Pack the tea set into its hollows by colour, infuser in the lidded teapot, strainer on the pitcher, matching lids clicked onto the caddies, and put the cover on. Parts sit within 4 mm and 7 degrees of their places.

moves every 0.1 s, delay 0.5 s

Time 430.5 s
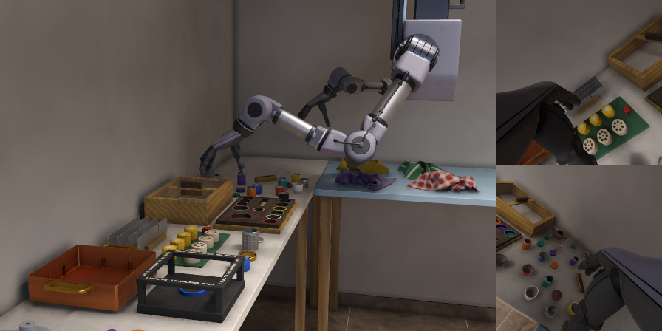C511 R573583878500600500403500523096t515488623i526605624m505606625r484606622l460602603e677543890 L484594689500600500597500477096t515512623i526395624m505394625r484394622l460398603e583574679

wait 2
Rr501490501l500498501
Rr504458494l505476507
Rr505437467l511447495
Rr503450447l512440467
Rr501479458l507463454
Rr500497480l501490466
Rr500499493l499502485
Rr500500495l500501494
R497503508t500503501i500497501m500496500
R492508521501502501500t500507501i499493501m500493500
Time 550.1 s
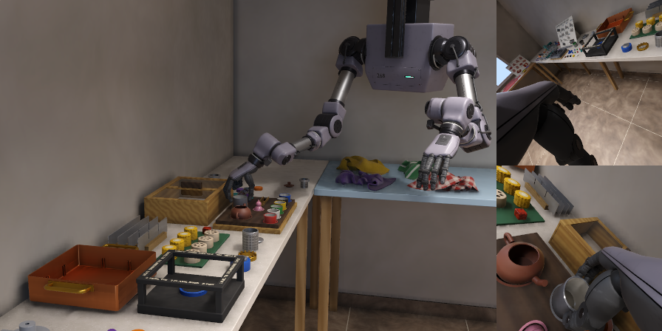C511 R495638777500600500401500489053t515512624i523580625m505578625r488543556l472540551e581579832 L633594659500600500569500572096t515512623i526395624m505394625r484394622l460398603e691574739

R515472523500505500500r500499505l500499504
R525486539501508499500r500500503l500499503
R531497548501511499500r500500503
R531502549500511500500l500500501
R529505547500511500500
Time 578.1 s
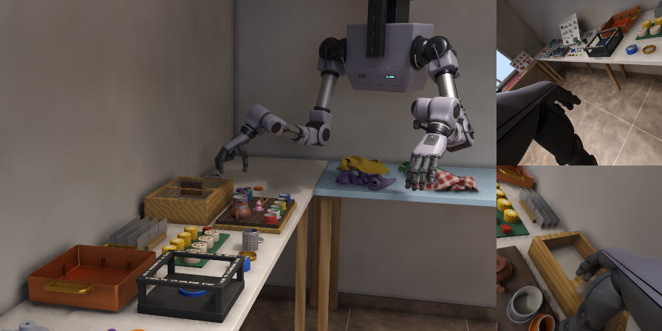C511 R487615799500600499401500489073t515503625i525591625m505591625r489540566l473537559e571590853 L624594658500600500565500576096t515512623i526395624m505394625r484394622l460398603e677574742

R489510556500517500500
R489509557500517500500
R489509556501518500500
R490510555501517500500
R490510554500517500500
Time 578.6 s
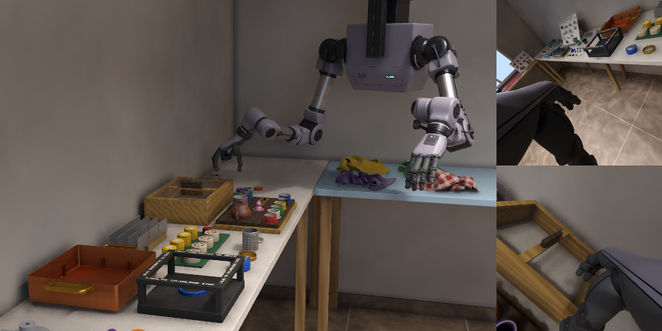C511 R482620825500600500402500518073t515503625i525591625m505591625r489540566l473537559e565589877 L624594658500600500565500576096t515512623i526395624m505394625r484394622l460398603e677574742

R490509555500517500500
R489509556500517500500
R489509556500517500500
R489509556501518500500
R489509556500518500500
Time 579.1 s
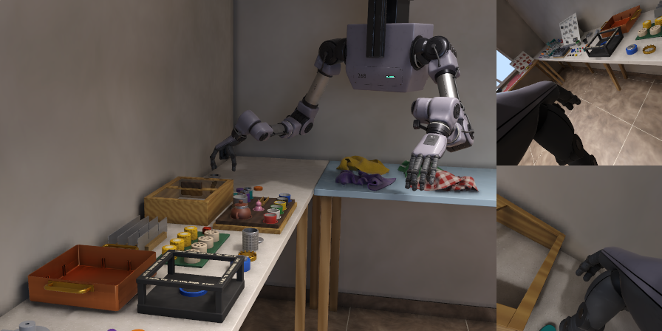C511 R476626857500600500413500550073t515503625i525591625m505591625r489540566l473537559e558579902 L624594658500600500565500576096t515512623i526395624m505394625r484394622l460398603e677574742

R490509554500517500500
R490509556500517500500
R490509555500517499500
R490510555501517499500
R490512554501517500500
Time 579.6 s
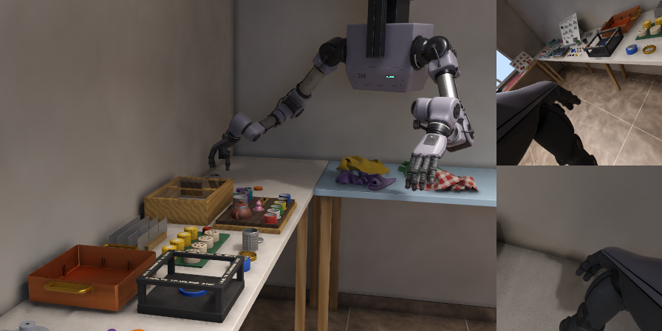C511 R471630883500600500431500572073t515503625i525591625m505591625r489540566l473537559e550563920 L624594658500600500565500576096t515512623i526395624m505394625r484394622l460398603e677574742

R491516549500516500500
R492519543500513500500
R495519527501508500500
R498517512501504501500
R500510502
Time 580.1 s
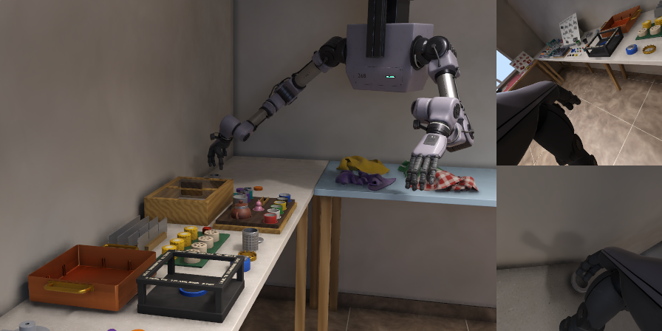C511 R465636915500600500459500591073t515503625i525591625m505591625r489540566l473537559e544554924 L624594658500600500565500576096t515512623i526395624m505394625r484394622l460398603e677574742

hold
hold
R500500499
hold
hold
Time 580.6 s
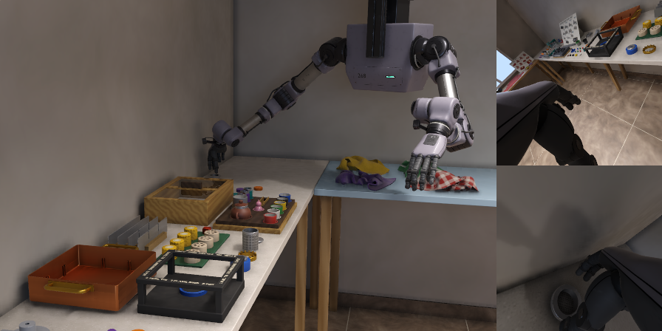C511 R463644928500600499472501596073t515503625i525591625m505591625r489540566l473537559e544561918 L624594658500600500565500576096t515512623i526395624m505394625r484394622l460398603e677574742

R500506498t500502500i500496500m500496500
R501513497t500506500i499493500m500493500
R502515497t500509500i499490500m500490500
R501511499t500511500i499490500m500490500
R499506501t500510500i499489500m500489500
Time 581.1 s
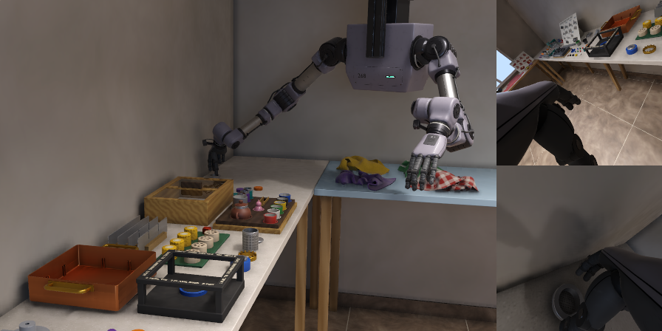C511 R463644928499600500472500596073t515503625i525591625m505591625r489540566l473537559e544561918 L624594658500600500565500576096t515512623i526395624m505394625r484394622l460398603e677574742

Rt500498500i500501500m500499500
Rt501503500i500500499
Rt501509499i500498499m500499499r500500497l500500498
Rt501510499i500496500m500497499
R500500500t501509499i500495500m500495499r500500497l500500497
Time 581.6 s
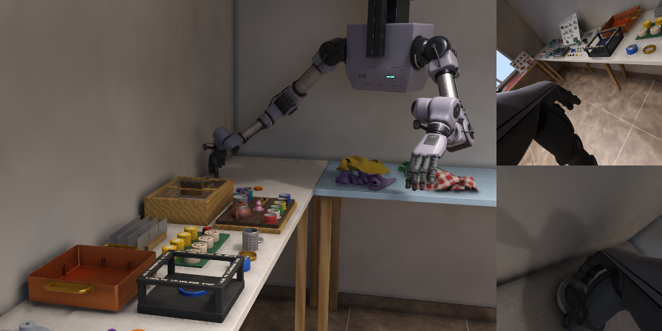C511 R463650927500600500472500596054t515511625i524580625m505580625r489540566l473537559e545566912 L624594658500600500565500576096t515512623i526395624m505394625r484394622l460398603e677574742

R500499500i499493500r500500497
R501493499500500499500l500500498
R501486496i500494500r500500497l500500498
R503478483500498500500t501509500r500501497l500500498
R507475468500497500500
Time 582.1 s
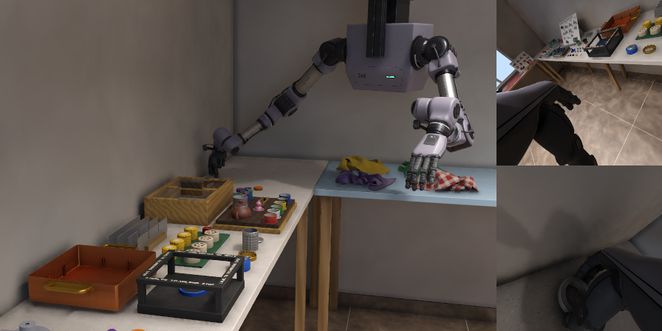C511 R463650927499600500472500596053t515512624i524580625m505580625r489541563l473537557e545566912 L624594658500600500565500576096t515512623i526395624m505394625r484394622l460398603e677574742

R510476455500495500500r500501497l500501498
R511481449500495500500
R511484446500495499500
R512485444499494499500r500501499l500501499
R511485443499494500500
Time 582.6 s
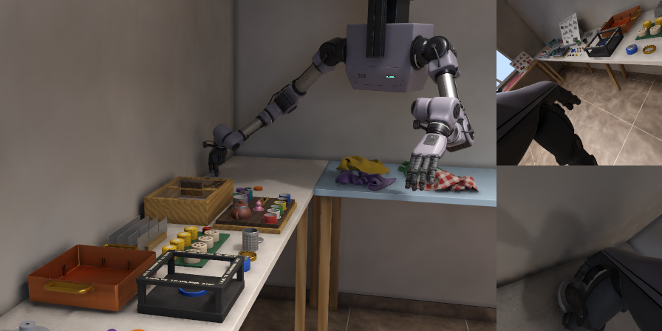C511 R464642921500600500470500595053t515511624i523579626m505579625r488541559l473537554e545560919 L624594658500600500565500576096t515512623i526395624m505394625r484394622l460398603e677574742

R511486445500494500500
R512487444500495499500
R512487445500495499500l500501499
R512486444500494500500
R511486444500494500500
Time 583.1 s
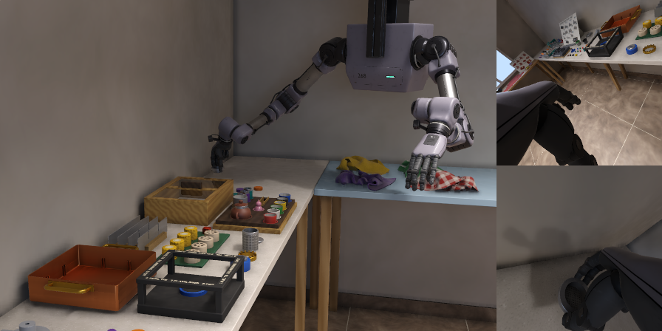C511 R470634896500600500461500592053t515511625i523579626m505579625r488542556l473539552e548566915 L624594658500600500565500576096t515512623i526395624m505394625r484394622l460398603e677574742

R511486445499495500500
R511487445499495500500
R512487445500494500500
R512487446500494500500
R512486446500495500500
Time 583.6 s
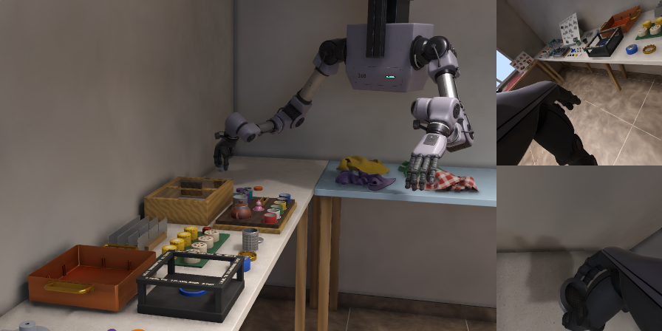C511 R476625864500600500451500587053t515511625i523579626m505579625r488543556l472540551e553581893 L624594658500600500565500576096t515512623i526395624m505394625r484394622l460398603e677574742

R511486445500495500500
R511486445500494500500
R512486445500494500500
R512487446500495500500
R512487445500495500500
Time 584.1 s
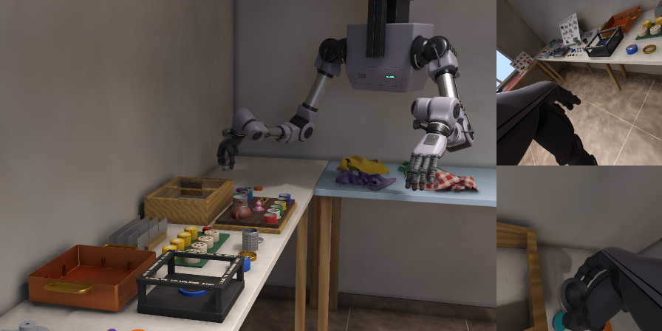C511 R482618835500600500443500582053t515511625i523579626m505579625r488543556l472540551e559588865 L624594658500600500565500576096t515512623i526395624m505394625r484394622l460398603e677574742

R511487445499494500500
R511487445499494500500
R512490446500495500500
R511496448500495500500
R509516460499496500500
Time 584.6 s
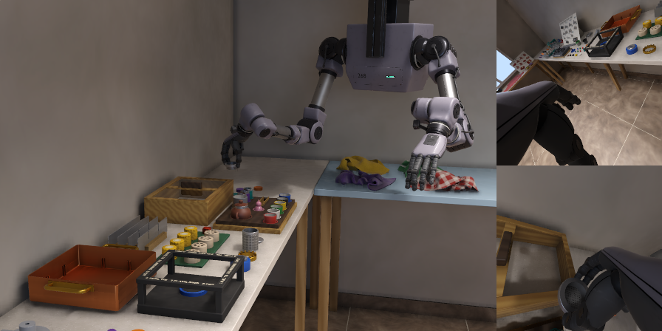C511 R488611807500600500435500576053t515511625i523579626m505579625r488543556l472540551e565584838 L624594658500600500565500576096t515512623i526395624m505394625r484394622l460398603e677574742

R505536477499497500500
R503548492
R501549498
R499538500
R499523501
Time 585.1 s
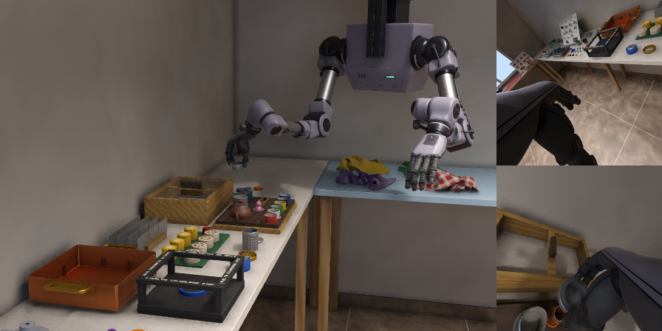C511 R494609780500600500428500570053t515511625i523579626m505579625r488543556l472540551e569575819 L624594658500600500565500576096t515512623i526395624m505394625r484394622l460398603e677574742

R500510500
R500504501
hold
Rt500510499
R500500500
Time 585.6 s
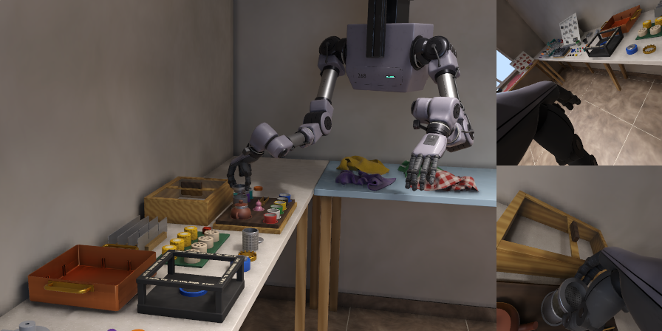C511 R495628777500600500428500569053t515511625i523579626m505579625r488543556l472540551e569575819 L624594658500600500565500576096t515512623i526395624m505394625r484394622l460398603e677574742

hold
R501501501
R501503501
R501505500
R500506500
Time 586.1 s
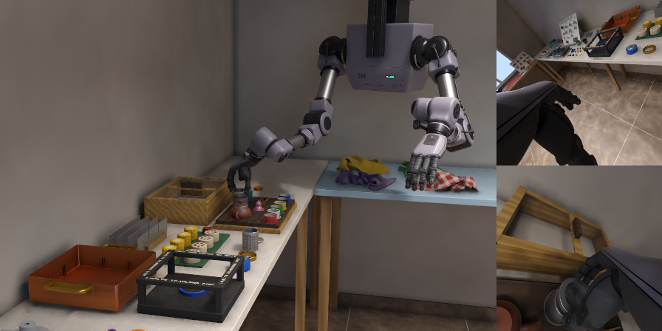C511 R494630778500600500428500569052t514512624i523579626m505579625r488543556l472540551e569575820 L624594658500600500565500576096t515512623i526395624m505394625r484394622l460398603e677574742

R500506500
R500506500
R500506500
R500505500
hold
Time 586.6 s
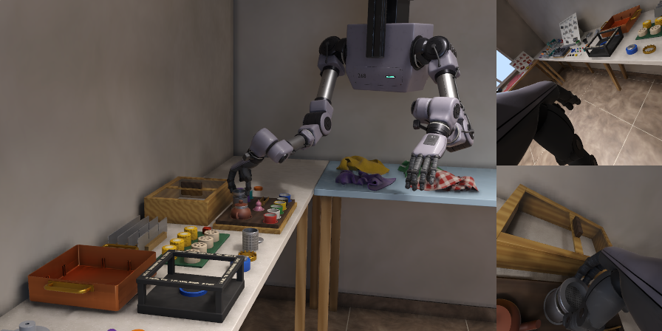C511 R495632778500600500428500569052t514512624i523579626m505579625r488543556l472540551e569576820 L624594658500600500565500576096t515512623i526395624m505394625r484394622l460398603e677574742

R500501500
hold
Rt502509499
Rt501505500i500497500m500498500
R500500500t500501500i500499500m500499500
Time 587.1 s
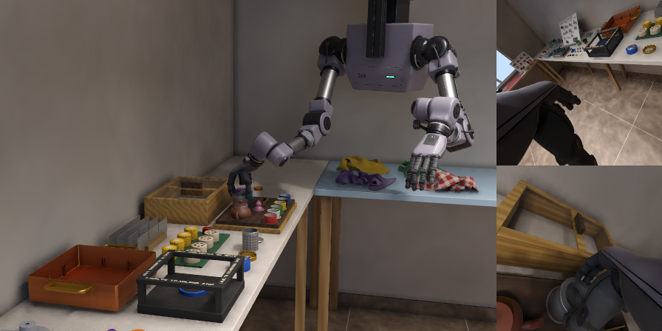C511 R495634778500600500428500569052t514512624i523579626m505579625r488543556l472540551e568575820 L624594658500600500565500576096t515512623i526395624m505394625r484394622l460398603e677574742

Rt499500500i500501500m500501500
Rt500499500
Ri500501500m500501500
Rt500499500i500501500m500501500
R500497500t500496500i500504500m500504500
R500490500t500495500i501507500m500508500r500498504l500499503
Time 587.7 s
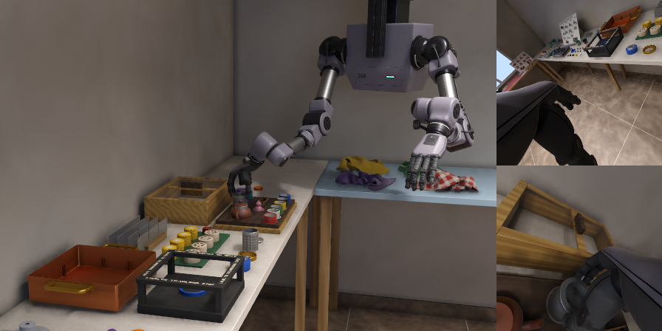C511 R495635778500600500428500569054t514510624i523580626m505579625r488543556l472540551e568575820 L624594658500600500565500576096t515512623i526395624m505394625r484394622l460398603e677574742

R500482504r500499505l500499504
R499474514500498500500t501499500r500499505l500499504
R498473527500496500500r500499506l500499505
R496481542501494500500l500499504
R496490553501493500500r500499504l500499504
R496497557500492500500
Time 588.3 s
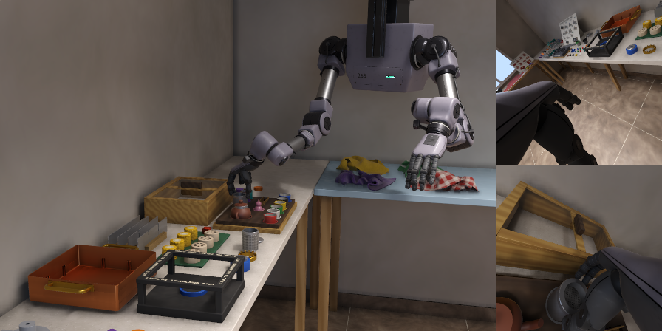C511 R495632778500600500428500569065t514506624i524586626m505586625r488541558l472539552e569576820 L624594658500600500565500576096t515512623i526395624m505394625r484394622l460398603e677574742

R496499559500492500500
R495500558501492500500
R495500558501492500500
R495501558500492500500
R495502557500492500500
